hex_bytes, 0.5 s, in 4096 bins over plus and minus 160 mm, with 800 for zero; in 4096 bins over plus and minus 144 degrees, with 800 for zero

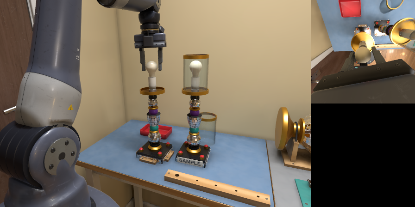R -17 84 746, 1 100 0, 98 -1 -19, 53. Base. Camera 458, -1 29 96, 100 4 0

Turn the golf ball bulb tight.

7FE80380680380358784D800800800
